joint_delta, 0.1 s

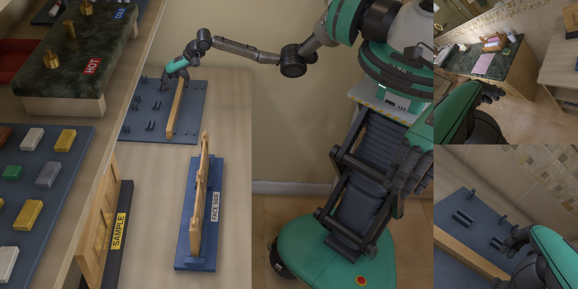R joints -3 30 47 93 19 -75 8, 328 -669 968, -1 -1 -100, 66 -76 0, 39, tips 15 20 124, 24 74 126, 6 74 125, -10 40 66, -21 39 59. L joints 77 45 -42 111 60 -107 47, 480 183 1291, 0 0 -100, -100 0 0, 96, tips 15 12 123, 21 -106 124, 4 -106 125, -13 -107 122, -28 -104 102. Torso joints 388. Base. Camera 1088 294 1836, -51 -51 -69, -70 71 0

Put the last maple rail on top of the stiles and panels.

R499505508484507511489499t500500500m500500500r500500500l500500499 L500500500500500500500500 B500500500
